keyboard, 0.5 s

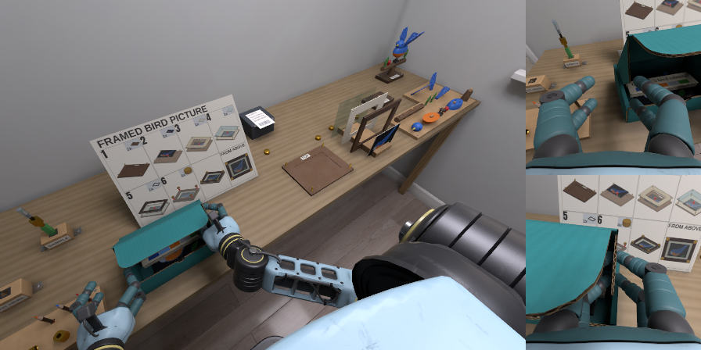R -155 540 332, -59 30 75, 77 -8 63, 0, tips 19 -5 131, 19 9 131, -19 7 131, -19 -7 130. L -323 533 147, -42 34 84, 90 9 42, 51, tips 19 34 132, 19 -32 131, -19 -32 132, -19 32 132. Base. Head -34 49. Camera 659, 0 75 66, 100 0 0

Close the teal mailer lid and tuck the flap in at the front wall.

L> a27 r42 w12 k8 e24 l7 z9
